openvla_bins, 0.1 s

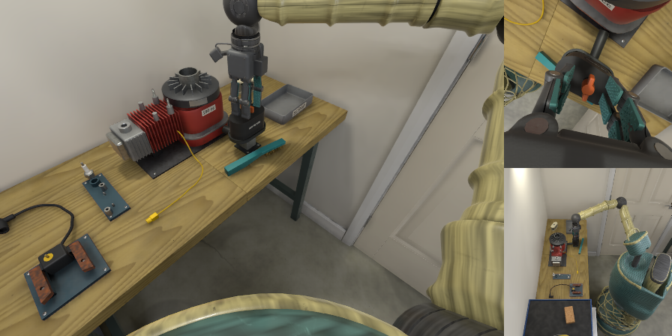R -14 -167 652, 0 69 72, 47 -64 61, 51. Base. Camera 501, 0 -69 -72

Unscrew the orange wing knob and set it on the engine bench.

128 128 128 128 144 145 117 128 128 128
